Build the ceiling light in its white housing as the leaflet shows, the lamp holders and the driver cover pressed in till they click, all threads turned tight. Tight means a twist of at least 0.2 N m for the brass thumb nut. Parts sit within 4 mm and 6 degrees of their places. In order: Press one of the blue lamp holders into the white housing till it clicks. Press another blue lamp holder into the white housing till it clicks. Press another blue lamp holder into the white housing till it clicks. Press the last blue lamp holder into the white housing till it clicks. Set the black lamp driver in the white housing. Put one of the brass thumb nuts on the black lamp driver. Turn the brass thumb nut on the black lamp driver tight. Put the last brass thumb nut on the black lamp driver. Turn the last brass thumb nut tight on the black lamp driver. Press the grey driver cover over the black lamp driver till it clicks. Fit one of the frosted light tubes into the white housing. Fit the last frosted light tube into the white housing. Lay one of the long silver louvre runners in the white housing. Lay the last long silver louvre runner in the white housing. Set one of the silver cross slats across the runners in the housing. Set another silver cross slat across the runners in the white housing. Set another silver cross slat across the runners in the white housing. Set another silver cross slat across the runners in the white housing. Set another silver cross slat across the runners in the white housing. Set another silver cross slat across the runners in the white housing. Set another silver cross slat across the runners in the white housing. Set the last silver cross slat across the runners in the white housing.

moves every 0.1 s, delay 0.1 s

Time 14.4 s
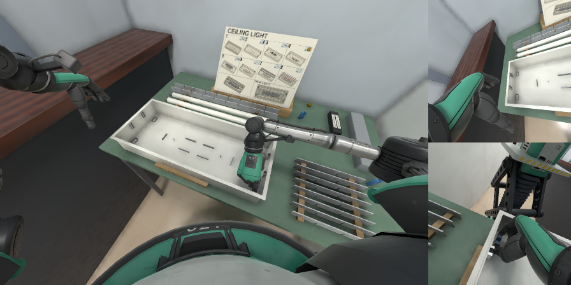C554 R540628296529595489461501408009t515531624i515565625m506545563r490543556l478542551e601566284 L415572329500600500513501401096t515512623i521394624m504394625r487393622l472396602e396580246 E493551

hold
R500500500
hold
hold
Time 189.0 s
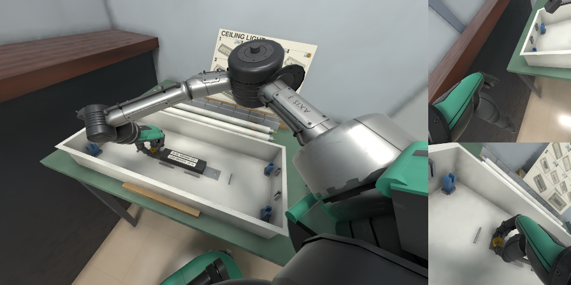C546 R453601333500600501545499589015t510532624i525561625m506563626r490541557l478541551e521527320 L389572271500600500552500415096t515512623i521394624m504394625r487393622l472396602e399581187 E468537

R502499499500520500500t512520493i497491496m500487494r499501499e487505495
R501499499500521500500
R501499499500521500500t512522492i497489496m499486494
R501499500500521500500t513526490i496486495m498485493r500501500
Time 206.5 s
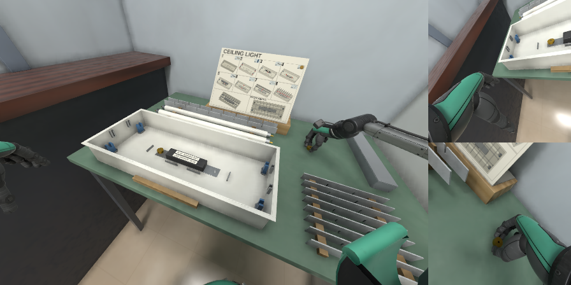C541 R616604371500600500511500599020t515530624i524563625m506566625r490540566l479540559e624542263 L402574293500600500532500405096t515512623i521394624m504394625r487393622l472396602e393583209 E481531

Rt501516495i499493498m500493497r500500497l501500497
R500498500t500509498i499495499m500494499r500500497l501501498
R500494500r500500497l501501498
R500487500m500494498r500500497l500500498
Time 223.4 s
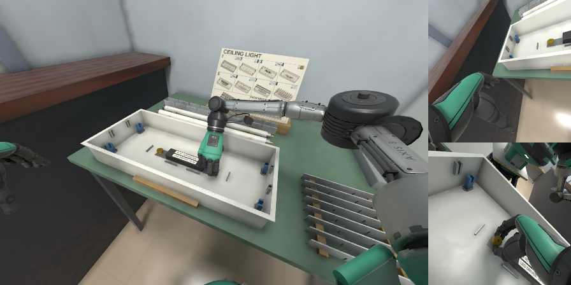C541 R506603333500600502458502409017t514531624i524564625m506563625r490540563l479539557e581535309 L402574293500600500532500405096t515512623i521394624m504394625r487393622l472396602e393583209 E481531

R503500499500561501500i499489497r500500497l501500498e552494473
R503500499500558501500r500500497l500500498
R502500499500554501500r500500497l500500498
R502500498500548501500e526490479
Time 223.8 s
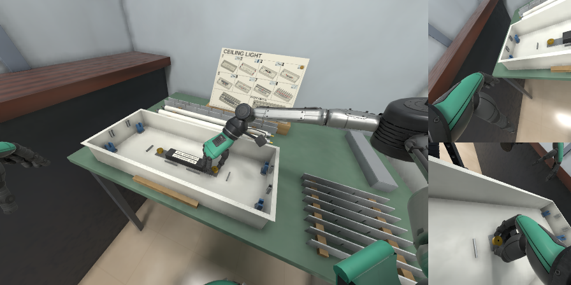C541 R507603332501600501404501472016t514532623i525564625m506563625r490540560l479539555e599533299 L402574293500600500532500405096t515512623i521394624m504394625r487393622l472396602e393583209 E481531

R502500499501542501500t504518494r500501497l500501498
R501501499500538500500
R500501498499536499500e509504492
R500501498499537499500i497488496r499501499l500501499e507512495
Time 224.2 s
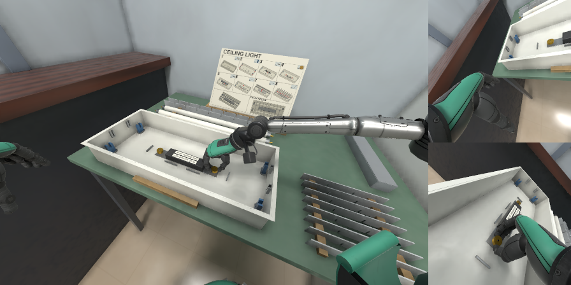C541 R507603332499600501405499530016t514532623i525564626m506563625r490541557l479540552e605531293 L402574293500600500532500405096t515512623i521394624m504394625r487393622l472396602e393583209 E481531

R500500498500538499500
R500500498501540499500
R500500499500544499500t504518494r500502499l500501499
R499500499500549499500
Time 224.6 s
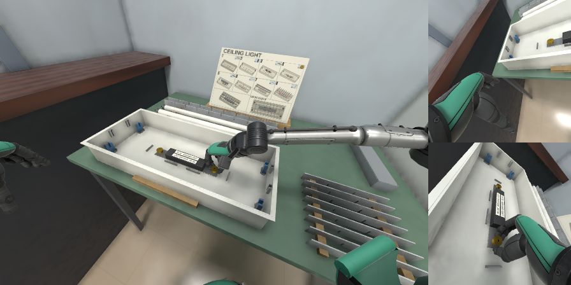C541 R507603332499600500435499576017t514532624i523564626m506563625r490542557l478541552e603534295 L402574293500600500532500405096t515512623i521394624m504394625r487393622l472396602e393582209 E481531

R499500499500553499500
R498500499501558499500e453503532
R498499500501561498500
R498499500500562498500e441506527
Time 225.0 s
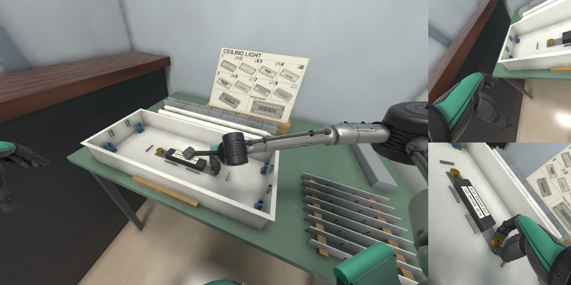C541 R506603332498600501508500600017t515531624i523564625m506562625r490543556l478542551e586536307 L402574293500600500532500405096t515512623i521394624m504394625r487393622l472396602e393583209 E481531

R498499501500562499500e444506521
R498499501500561498500e446492515
R499499501500546498500e460485509
R499498501500523499500
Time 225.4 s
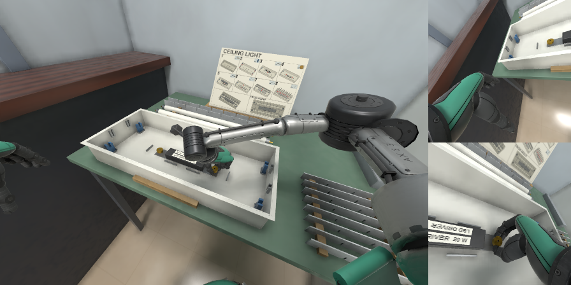C541 R506603332499600501581500558017t514531624i523563625m506562625r490543556l478542551e566534313 L402574293500600500532500405096t515512623i521394624m504394625r487393622l472396602e393583209 E481531

hold
hold
Rt504519494i499490497m500492497
Rt502509498i500495499m500496499e497495500
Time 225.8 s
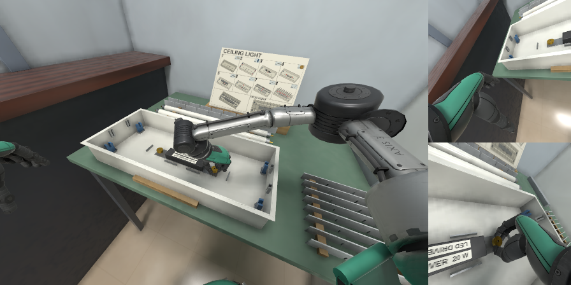C541 R506603332499600501587501549017t514531624i523563625m506562625r490543556l478542551e565533313 L402574293500600500532500405096t515512623i521394624m504394625r487393622l472396602e393583209 E481531

R498498501500496499500t500499500i499500500m500500499e497489500
R499498501500475499500i499501500m500501500e509481497
R500499501500452500500t500499500i500502500m500501500
R501499500500440500500t500498500i500502500m500502500
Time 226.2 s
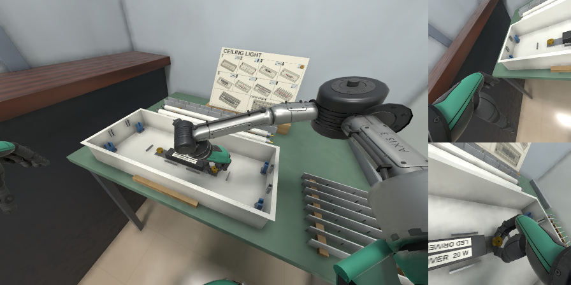C541 R506602332499600501574500567021t513529624i523565626m506564625r490543556l478542551e570527311 L402574293500600500532500405096t515512623i521394624m504394625r487393622l472396602e393582209 E481531

R502499499500438500500t500497500i500503500m500503500
R502499499500438499500t500495500i500504500m500505500r500500503l500499501
R501500499500439500500t501495500r500499504l501498505e554500472
R501500499500441500500t501498500m501503500r500498507l500498504
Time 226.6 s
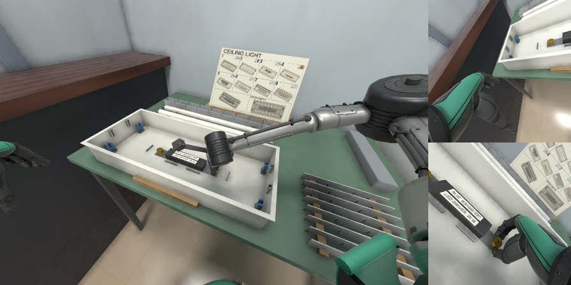C541 R506602332500600501495499600029t514525624i523569626m506568625r490543557l478541552e591526303 L402574293500600500532500405096t515512623i521394624m504394625r487393622l472396602e393583209 E481531

R501499499500444501500r500499504l501499506
R502499500500452501500r500500503e526501479
R501500501500460501500r500500502l501499504
R501500501500464501500r500500502l500500502
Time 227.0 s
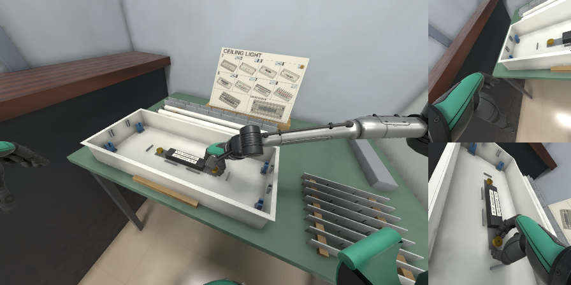C541 R506603332500600501428500570032t514523624i523570626m507570625r490542563l479540558e602527295 L402574293500600500532500405096t515512623i521394624m504394625r487393622l472396602e393583209 E481531

R500500501500466501500l500500501
R499500502500466500500r500499501e499504502
R498500501499466500500m501504501
R498501499499465500500m501506501r500499501
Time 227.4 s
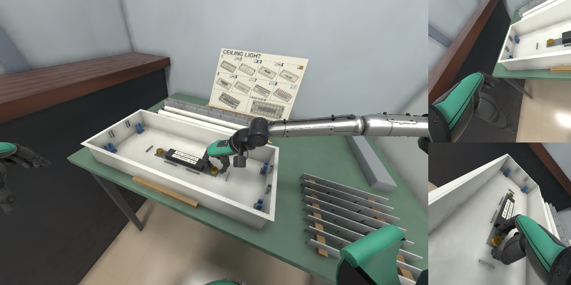C541 R507602333500600502404499528029t514523624i523570626m506565624r490541565l479539559e603528295 L402574293500600500532500405096t515512623i521394624m504394625r487393622l472396602e393583209 E481531

R497501499499461499500m501508501
R497501498499455499500m501509502
R497501498498449499500i501500500m501510502e468508524
R497500498498443499500m500510502
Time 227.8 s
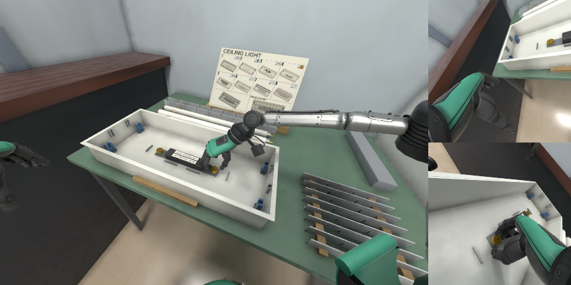C541 R507602333499600502405500470031t514523624i523570626m507568625r490540566l479539560e595532301 L402574293500600500532500405096t515512623i521394624m504394625r487393622l472396602e393582209 E481531

R497499499499439499500e450504528
R498500498499438499500m500498500
R498499499499438499500m500495499e446502520
R498499499499438499500
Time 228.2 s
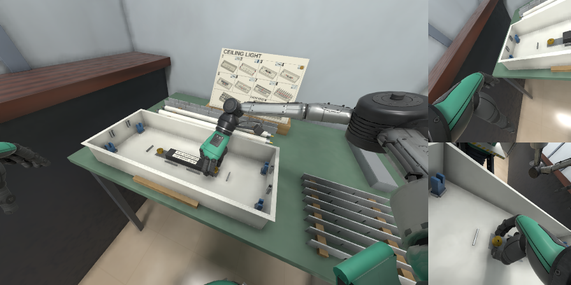C541 R506603332499600502460502408034t514523624i524570626m507574626r490540566l479539560e575534310 L402574293500600500532500405096t515512623i521394624m504394625r487393622l472396602e393583209 E481531

R498498499499437498500e451497510
R499499498499437498500
R499498499500443498500e468492503
R499499499500465498500
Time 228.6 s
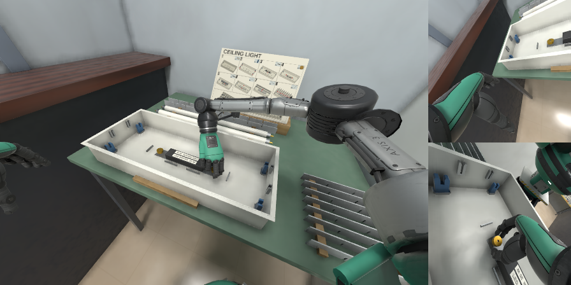C541 R506603332498600501546502411032t514523624i524570626m507571625r490540566l479539560e559533313 L402574293500600500532500405096t515512623i521394624m504394625r487393622l472396602e393583209 E481531

hold
hold
hold
hold
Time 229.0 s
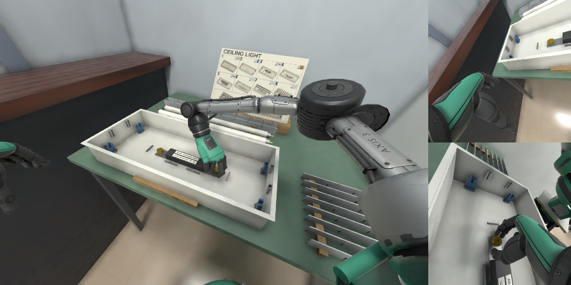C541 R505603332499600501563501422032t514523624i524570626m507571625r490540566l479539560e557532314 L402574293500600500532500405096t515512623i521394624m504394625r487393622l472396602e393583209 E481531

Ri500498500
Rt501506500i500494500m500495500
R500500500t501509500
Rt500504500i500494500m500495500
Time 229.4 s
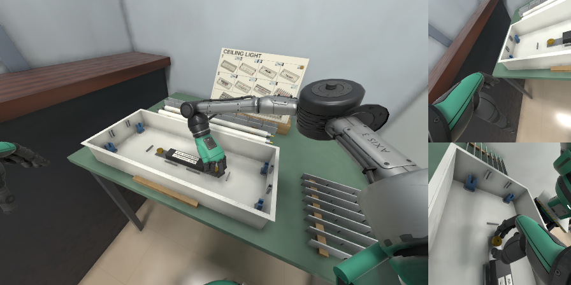C541 R505603332500600501563501422023t515528624i524566626m507567625r490540566l479539560e557532314 L402574293500600500532500405096t515512623i521394624m504394625r487393622l472396602e393583209 E481531

R500501501500504501500t500504500i499499499m500495500
R501501501500524501500t500499500m500495500
R501501501500547500500t501507498i499494498m500497498l500500499e523506498
R502500501500559500500t502514496i499490498m499494497r500500497l500500497
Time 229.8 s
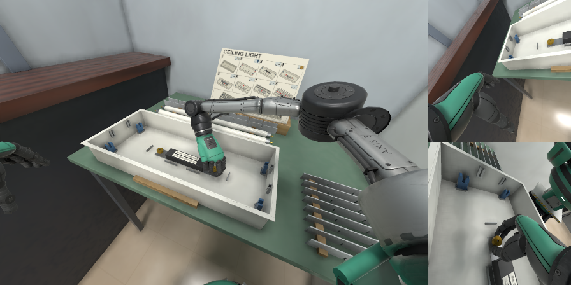C541 R506603332500600501534501406020t515530624i524565625m507564626r490540566l479539559e561534313 L402574293500600500532500405096t515512623i521394624m504394625r487393622l472396602e393583209 E481531

R502500501500562501500t502521493i499488497m499492496l501500497e544502492
R502500500500562501500t503520493m499491496r500500497
R503500499499562501500i498488496r500500497l501501498e554499482
R503500499499562501500i498488497l501501498
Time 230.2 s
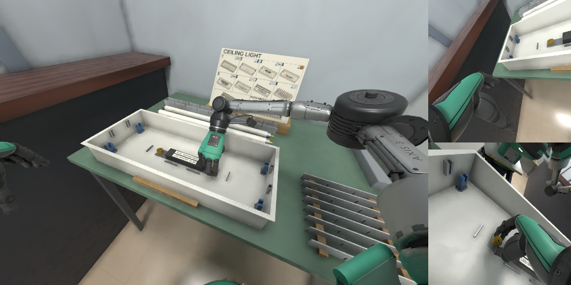C541 R506603333500600501449501414017t513532624i524564625m506564624r490540562l479540556e580534309 L402574293500600500532500405096t515512623i521394624m504394625r487393622l472396602e393583209 E481531

R502499499500562501500r500500497l500500498e551494474
R502499499500559501500t505519494r500500497l500500498
R502500498500555501500
R502500499500548500500i497488496r500501497l500501498e526488479
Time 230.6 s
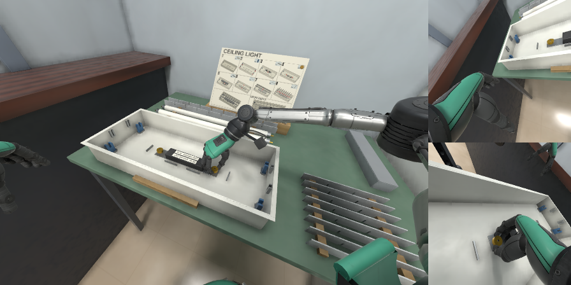C541 R507603332500600501402500480017t513532624i525564626m506564625r490540559l479540553e598532299 L402574293500600500532500405096t515512623i521394624m504394625r487393622l472396602e393583209 E481531

R501500499500542500500
R500501499500538500500e513494488
R500501499500537499500t506518494i498486496r499501499l500501499e509507492
R499501499499538499500e507514495
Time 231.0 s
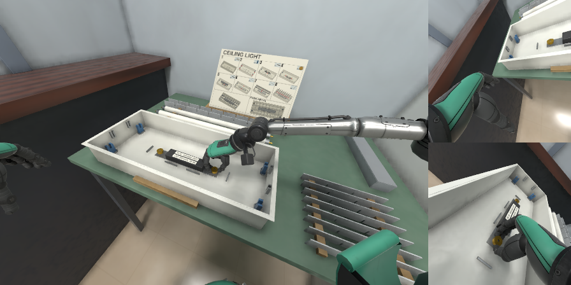C541 R507603332499600501407499536017t514532624i524564626m506564625r490541557l478541552e604531294 L402575294500600500532500405096t515512623i521394624m504394625r487393622l472396602e393583209 E481531

R499501499499539499500
R500500498500540499500m500491497r500502499
R499500498500545499500
R498500499500551499500
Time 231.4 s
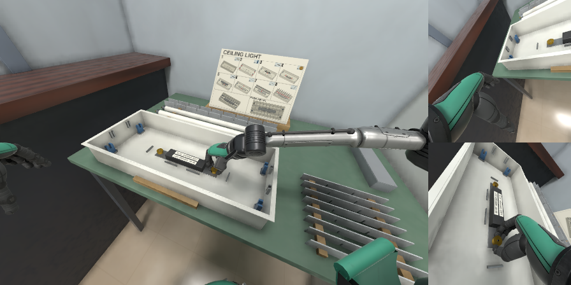C541 R507603332499600500442499582017t515532624i524564626m506563625r490543556l478542551e603534295 L402575294500600500532500405096t515512623i521394624m504394625r487393622l472396602e393583209 E481531

R498500499500556499500
R498500500500559499500e450503533
R498500500500561499500
R497499500500562498500e442508527
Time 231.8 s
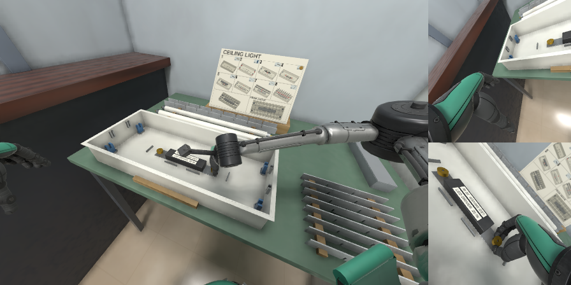C541 R506603332498600500521500598017t515531624i524563626m506562625r490543556l478542551e585536307 L402574293500600500532500405096t515512623i521394624m504394625r487393622l472396602e393583209 E481531

R497500500499562498500t504521493i498488496m500494498e442502521
R497500500499561498500e444485515
R498499500500544498500e460481508
R498499501500521499500
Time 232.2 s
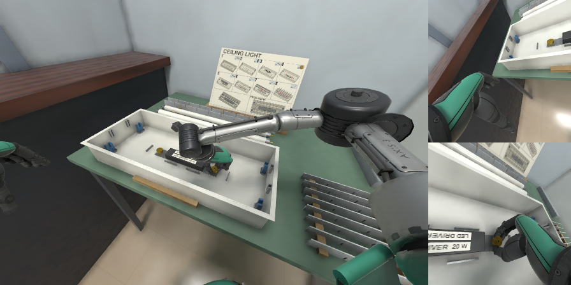C541 R506603332499600501585500553017t514531624i524563626m506563625r490543556l478542551e565533313 L402574293500600500532500405096t515512623i521394624m504394625r487393622l472396602e393583209 E481531

R499499501
hold
Rt505518494i498489496m500493497
Rt502508498i499495499m500497499e497496500
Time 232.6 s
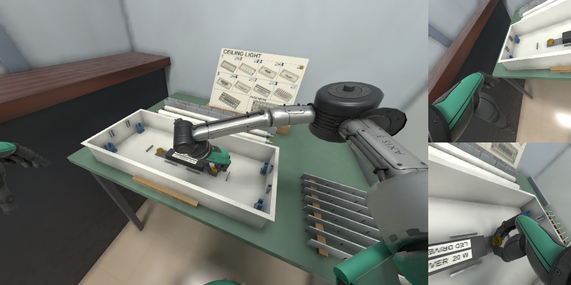C541 R506603332499600501587500549017t513531624i524563626m506563625r490543556l478542551e564532313 L402574293500600500532500405096t515512623i521394624m504394625r487393622l472396602e393583209 E481531

R498499500t500499500i500501500m500501500
Re496494500
Rt500499500i500502500m500502500
Rt500498500i500502500m500502500
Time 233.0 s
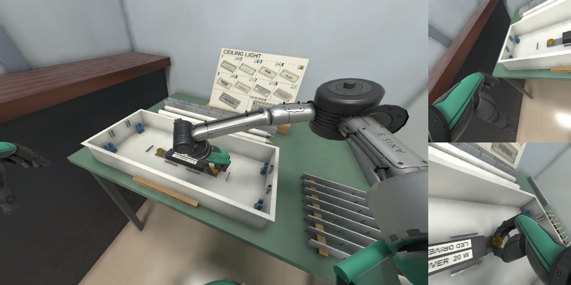C541 R505603332499600501587500549021t513529624i524565626m506566626r490543556l478542551e563531313 L402574293500600500532500405096t515512623i521394624m504394625r487393622l472396602e393583209 E481531

Rt500496500i500504500m500503500
R500499499t501495500i500505499m500505499r500498504l501498502
Rr500499503l501498503
Rt502498500i500502500m500502500r500498507l501498506
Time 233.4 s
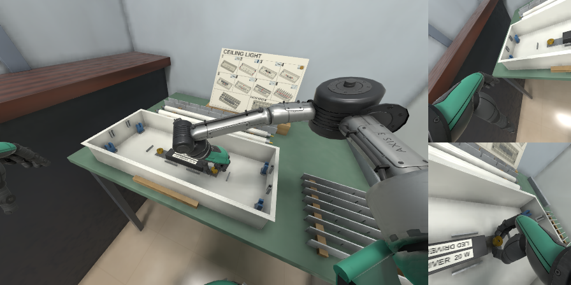C541 R505603332499600501587501549031t514525624i524570625m506571625r490542558l479540553e563530313 L402574293500600500532500405096t515512623i521394624m504394625r487393622l472396602e393583209 E481531

Rt501499500r500499504l500499505
R501500500500483500500i500499500m500499500e508490498
R502500501500458500500m500499500r500500502l500500502
R502499500500443500500r500500502l500500502
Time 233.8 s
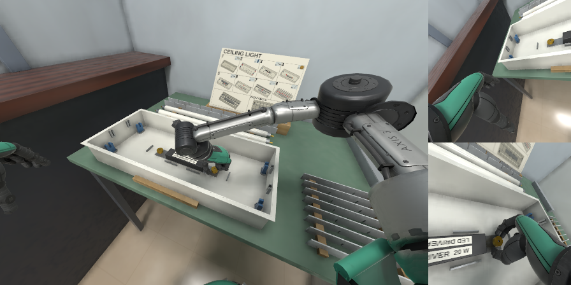C541 R506603332499600500571500571031t515524624i524570625m506570625r490541563l478539558e568527312 L402574293500600500532500405096t515512623i521394624m504394625r487393622l472396602e393583209 E481531

R502499499500439500500r500500502
R502499499500438500500r500500502e556496478
R501499499500438500500
R501499499500440501500r500499501e551502470
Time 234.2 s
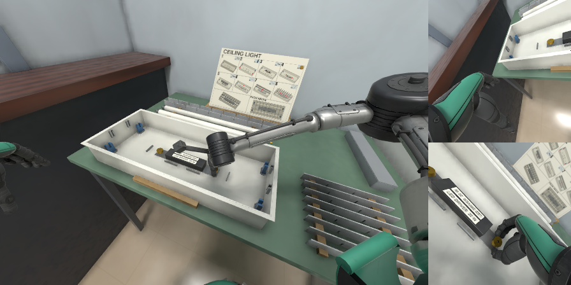C541 R506603332500600500490500600031t515524624i524570625m506570625r490541565l478539560e589526304 L402574294500600500532500405096t515512623i521394624m504394625r487393622l472396602e393583209 E481531

R501500499500444501500
R501500500500449502500
R501499501500457502500e518499485
R501499501500464501500
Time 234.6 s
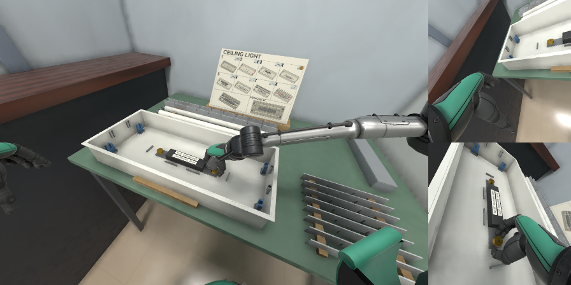C541 R506603332501600500426500567031t515524624i524570625m506570625r490540566l478539560e602526295 L402574293500600500532500405096t515512623i521394624m504394625r487393622l472396602e393583209 E481531

R500499501500467501500
R499500501500467501500e501508500
R498500501500466501500m501504501e501516502
R498500500499466500500
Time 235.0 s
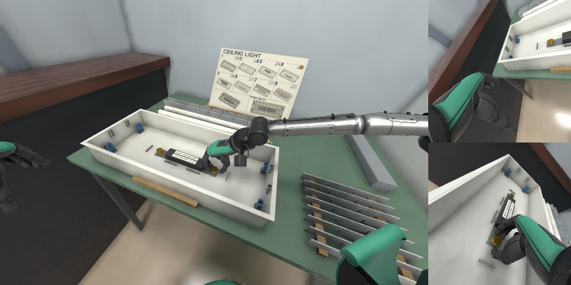C541 R507602332500600502404499526029t515524624i524570625m505565624r490540566l478539560e603529294 L402574293500600500532500405096t515512623i521394624m504394625r487393622l472396602e393583209 E481531

R498501499499464500500m502507501
R497501498499457500500m502508501
R497501498499451499500m501509501
R497501498499445499500e463507526
